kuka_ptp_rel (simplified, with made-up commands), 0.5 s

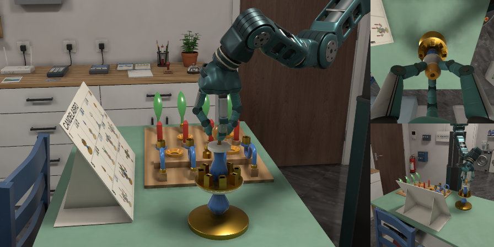R joints -14 51 62 -37 -95 -120, 647 76 241, 0 0 -100, -57 82 0, 29, tips 0 -22 152, 20 12 152, -20 11 152. Torso joints 833. Base. Camera 1166 828 571, -47 -82 -32, -87 50 -1

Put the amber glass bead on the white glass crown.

PTP_REL {A1 0.10, A2 -0.58, A3 -1.02, A4 0.11, A5 1.32, A6 0.89}
GRIP(13.5)
SET_middle({middle_x -1.2, middle_y 0.1, middle_z 0.2})
